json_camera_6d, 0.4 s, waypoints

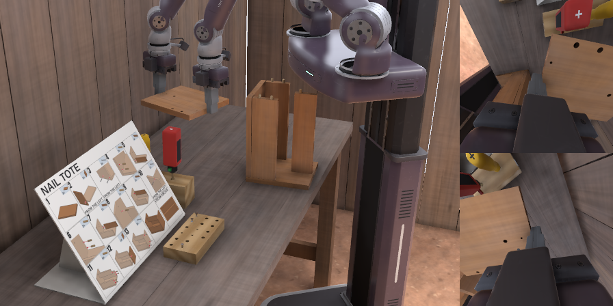R -212 -184 1913, -3 90 43, -76 -30 58, 0. L -50 -127 1788, 3 91 41, -76 -24 60, 0. Base. Camera 1663, 0 -91 -42
{"right": {"position": [-0.212, -0.184, 1.913], "rotation": [-0.653, 0.308, -0.692, -0.757, -0.305, 0.578], "gripper": 0.000}, "left": {"position": [-0.050, -0.127, 1.788], "rotation": [-0.648, 0.328, -0.687, -0.761, -0.240, 0.603], "gripper": 0.000}, "base": [0.000, 0.000, 0.000]}

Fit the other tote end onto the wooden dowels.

{"right": {"position": [-0.193, -0.179, 1.897], "rotation": [-0.709, 0.295, -0.641, -0.705, -0.302, 0.641], "gripper": 0.000}, "left": {"position": [-0.059, -0.129, 1.770], "rotation": [-0.705, 0.300, -0.643, -0.709, -0.305, 0.636], "gripper": 0.000}, "base": [0.000, 0.000, 0.000]}
